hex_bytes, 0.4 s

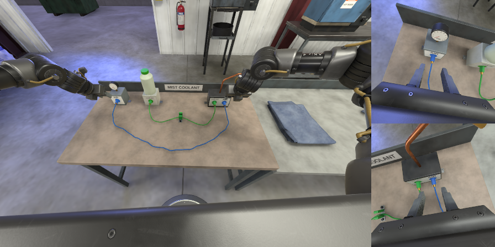R 251 459 531, 1 85 53, 100 1 -3, 41. L -453 460 547, 1 83 56, 100 0 -3, 41. Camera 607, 0 80 61, 100 0 0

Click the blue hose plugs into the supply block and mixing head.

done
